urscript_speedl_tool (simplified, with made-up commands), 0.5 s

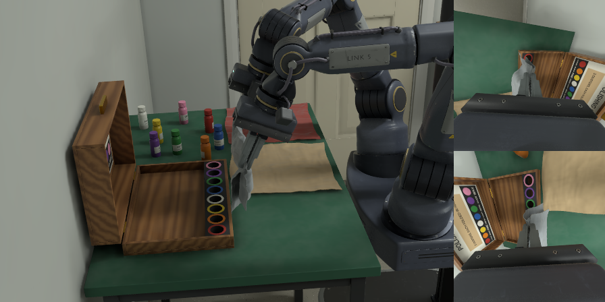R -3 548 1203, -41 91 -2, 91 42 4, 3. L 5 550 1021, -41 91 -2, -91 -41 -4, 3. Base. Camera 734, -3 46 89, 100 6 0

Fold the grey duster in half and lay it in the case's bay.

right: speedl(in_tool([0.059, -0.090, 0.048, 0.17, 0.00, 0.00]), a=5)
right: rq_move(253)
left: speedl(in_tool([-0.059, 0.085, 0.056, -0.17, 0.00, 0.00]), a=5)
left: rq_move(255)
set_base([0.000, 0.000, 0.000])
